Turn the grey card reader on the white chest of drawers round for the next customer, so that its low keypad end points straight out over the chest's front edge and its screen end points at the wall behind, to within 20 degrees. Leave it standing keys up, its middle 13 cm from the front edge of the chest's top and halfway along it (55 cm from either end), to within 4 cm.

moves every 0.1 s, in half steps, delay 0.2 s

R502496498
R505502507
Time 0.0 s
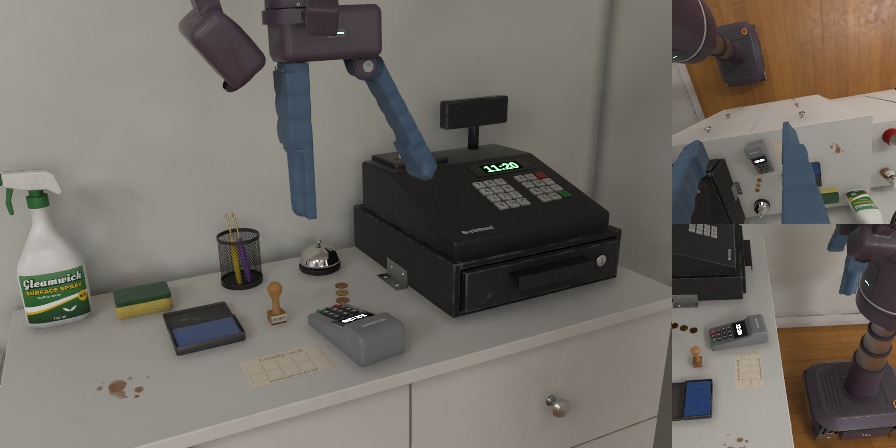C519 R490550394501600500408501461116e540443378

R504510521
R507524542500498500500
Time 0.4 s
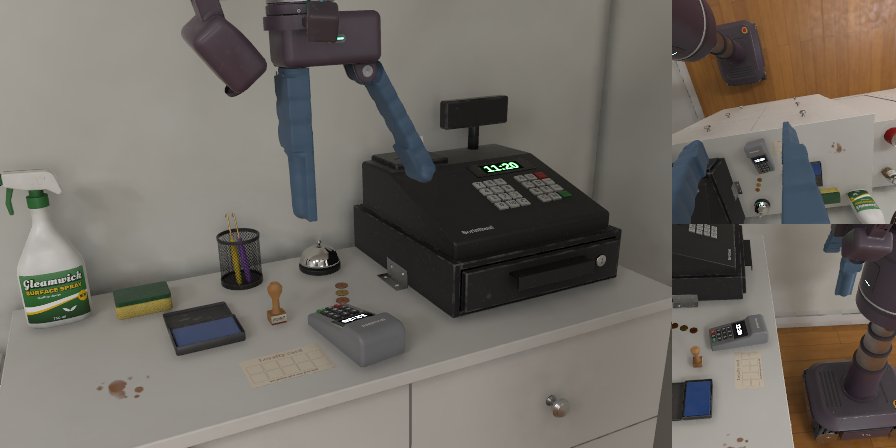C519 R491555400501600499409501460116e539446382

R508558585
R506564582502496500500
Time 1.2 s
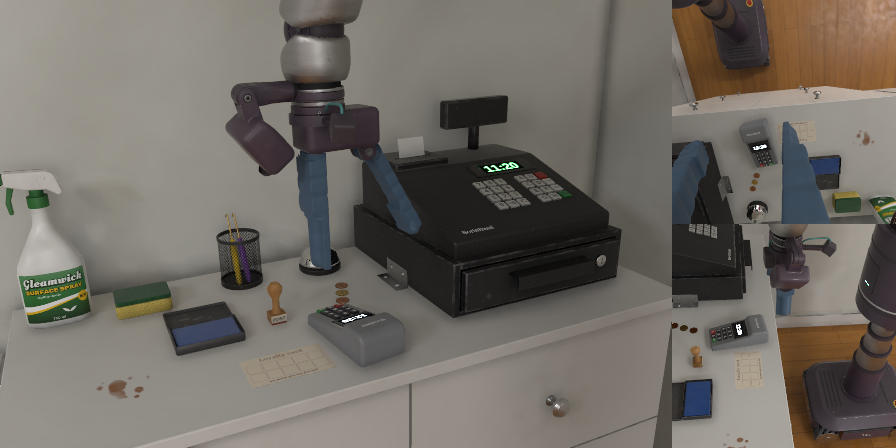C519 R492583433501600498412500453116e532467410

R506578560504494503500
R502564545
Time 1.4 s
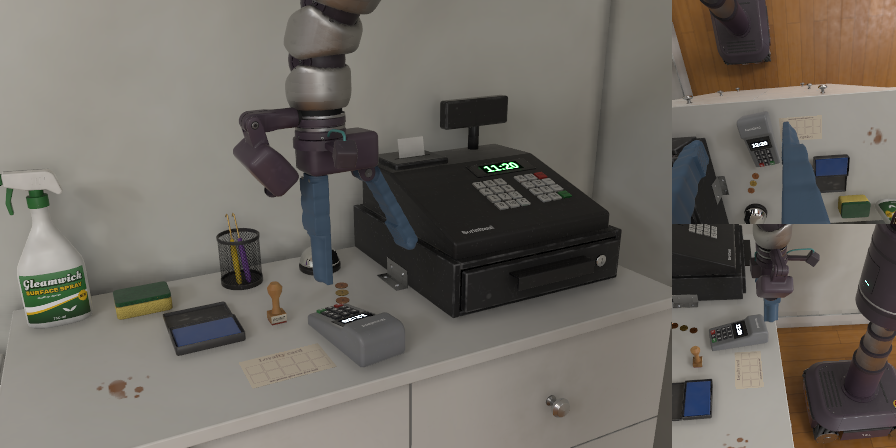C519 R493592440501600498412500452116e530474416

R503544531504498503500
R503522517
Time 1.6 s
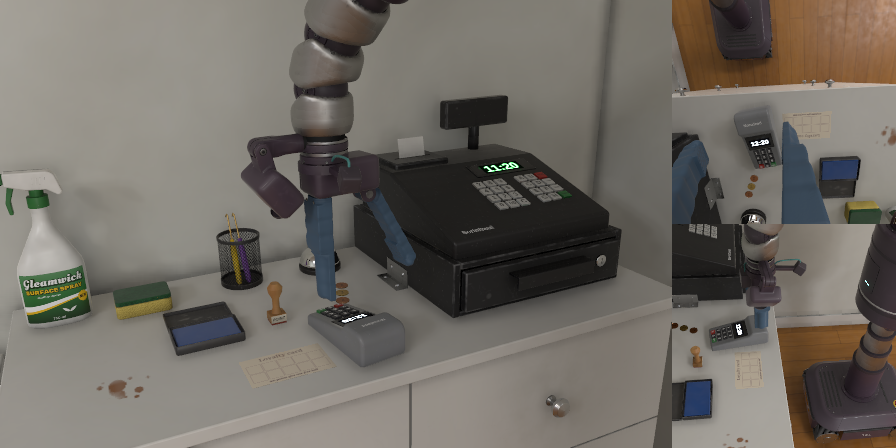C519 R493600446501600499413500450116e529481421

hold
hold
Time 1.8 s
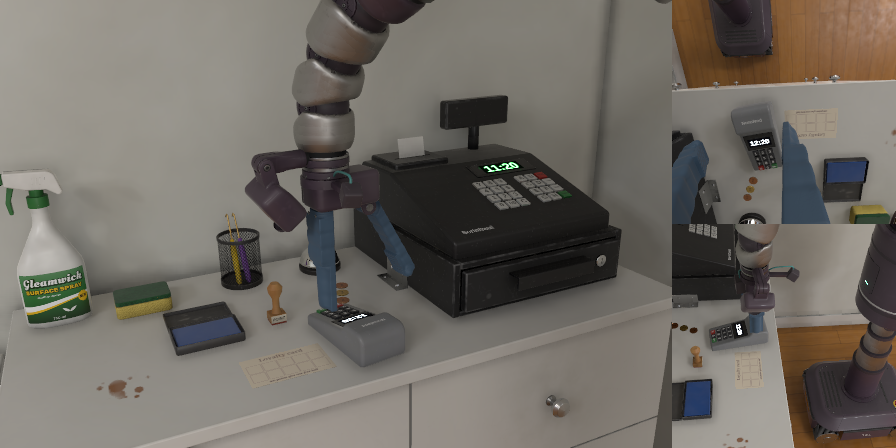C519 R493603448500600499413500450116e529483422

hold
hold
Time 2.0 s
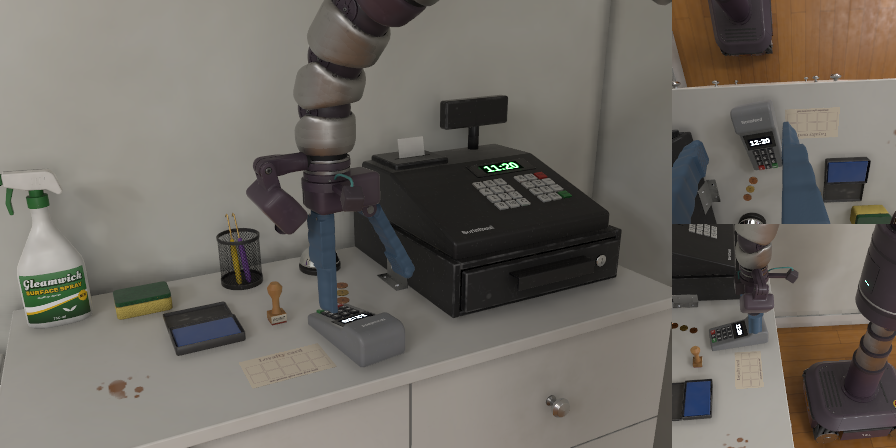C519 R493603448500600499413500450116e529483422

hold
hold
R502494498
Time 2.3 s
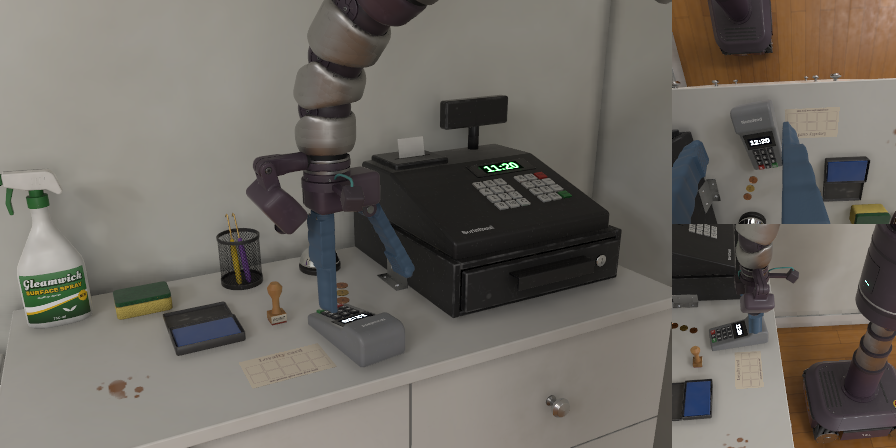C519 R493603448500600500413500450116e529483422

R502492498
hold
hold
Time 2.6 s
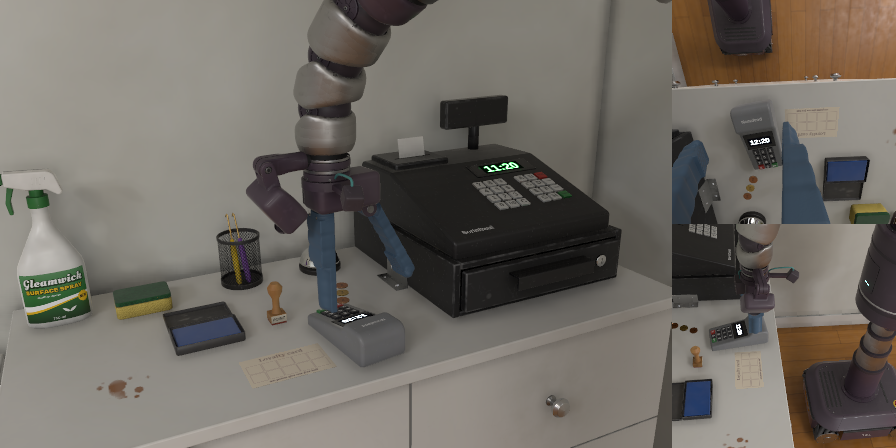C519 R493602448500600500413500450116e529483422

hold
R503508505
R504522511500500500494
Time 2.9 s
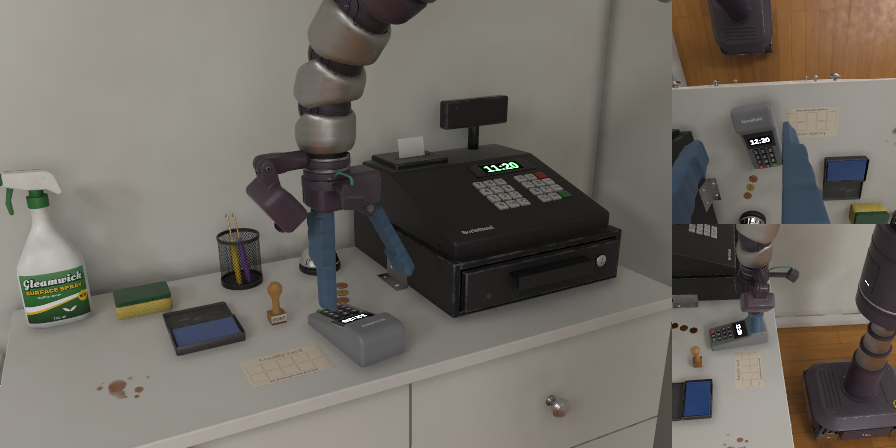C519 R493602448500600500413500450116e529483422

R505542517
R504558521
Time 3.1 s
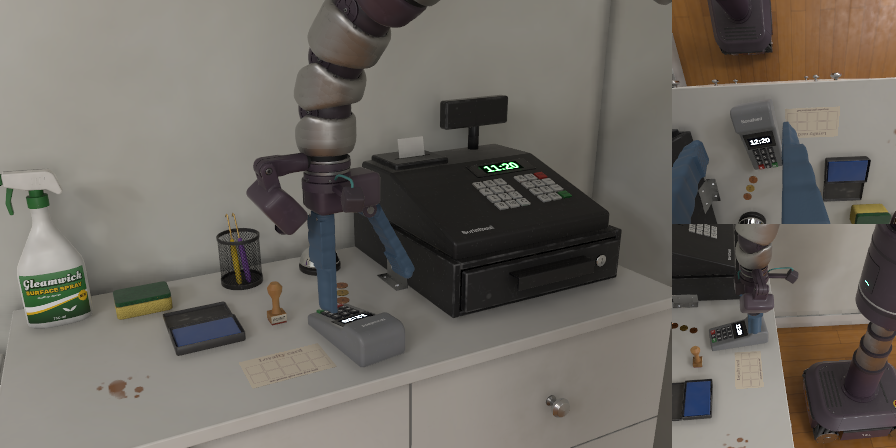C519 R493605449500600500414500450116e528485423

R504562513502498500500
R504556503
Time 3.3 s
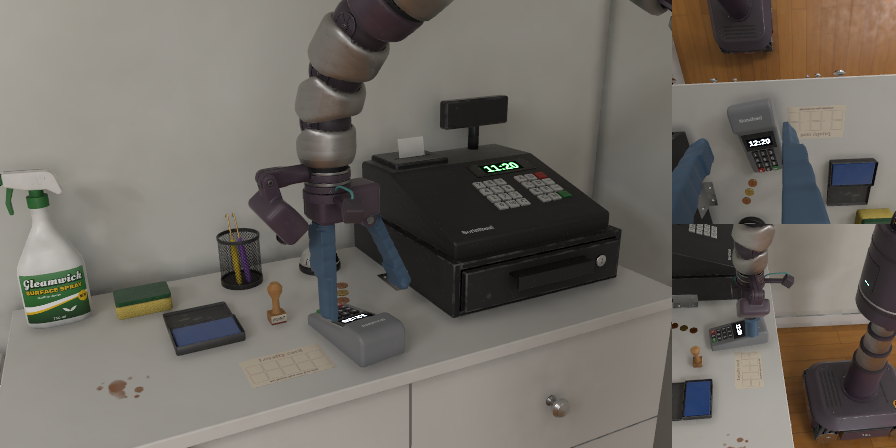C519 R494612452500600499413500450110e527490425

R504544499
R506534499500500500484
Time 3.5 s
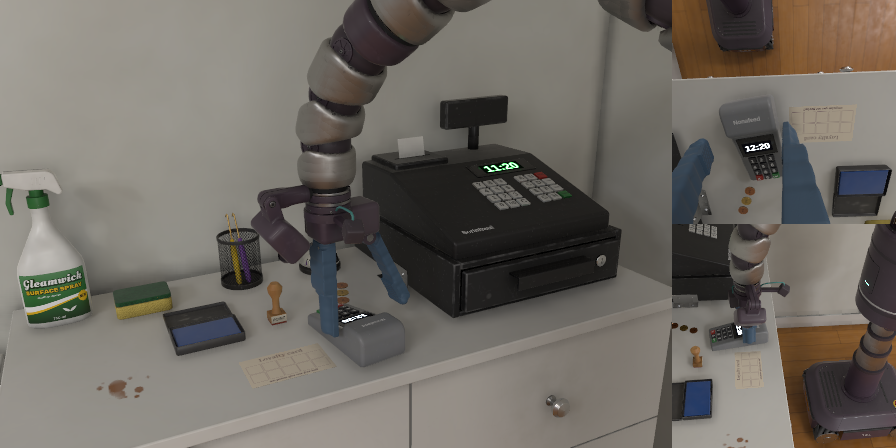C519 R494619452500600500414500449110e525495426

R510518502
R513504504
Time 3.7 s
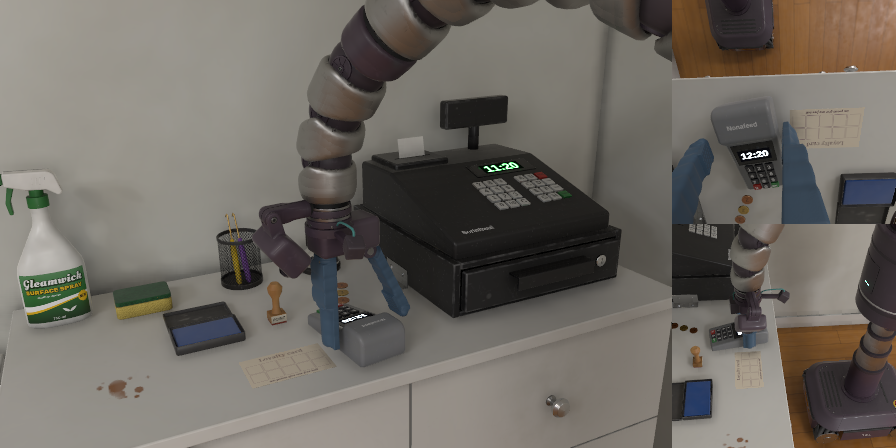C519 R494622452501600500414501449109e524499427

R511494504
hold
